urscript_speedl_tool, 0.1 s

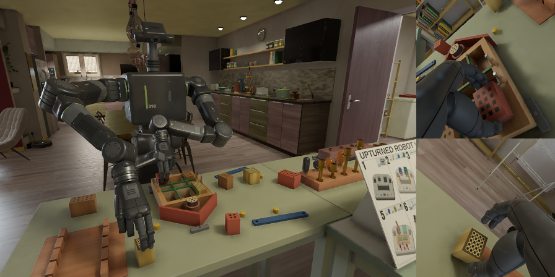R -172 383 487, 0 100 0, 50 0 -86, 66, tips 15 6 125, 24 87 126, 6 87 126, -10 40 66, -21 40 59. L -193 385 853, 0 100 0, -40 0 92, 56, tips 15 -11 124, 24 -82 125, 7 -82 125, -10 -42 56, -22 -41 51. Base. Camera 462, 0 26 97, 100 1 0

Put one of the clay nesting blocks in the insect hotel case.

speedl(in_tool([0.000, 0.000, 0.000, 0.00, 0.00, 0.00]), a=5) # right
rq_move(81) # right
set_thumb([0.000, 0.000, 0.000]) # right
set_index([0.000, 0.000, 0.000]) # right
set_middle([0.000, 0.000, 0.000]) # right
set_ring([0.000, 0.000, 0.000]) # right
set_little([0.000, 0.000, 0.000]) # right
speedl(in_tool([0.000, 0.001, 0.026, 0.00, 0.00, 0.00]), a=5) # left
rq_move(145) # left
set_thumb([0.000, 0.000, 0.000]) # left
set_index([0.000, 0.000, 0.000]) # left
set_middle([0.000, 0.000, 0.000]) # left
set_ring([0.000, 0.000, 0.000]) # left
set_little([0.000, 0.000, 0.000]) # left
set_base([0.000, 0.000, 0.00])
